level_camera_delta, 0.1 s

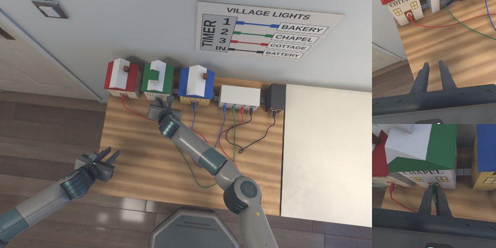R -141 1117 327, -28 76 58, 91 41 -10, 11. L -315 1054 98, 18 86 48, 93 0 -36, 28. Base. Camera 1166, -2 98 20, 100 2 0

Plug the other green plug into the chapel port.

R500501499501501500489 L500501501 B500500500
